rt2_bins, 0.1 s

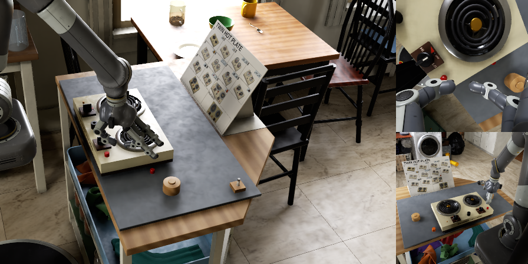R 414 -128 981, 7 3 -100, 78 -63 3, 23, tips 0 -24 158, 30 123 159, 0 22 161, -30 122 159. Base. Camera -41 -1405 2050, 40 70 -59, 89 -45 8

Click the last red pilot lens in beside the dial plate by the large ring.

0 138 123 127 131 125 141 216 128 128 128 128 128 128 128 128 128 128 128 128 128 128 128
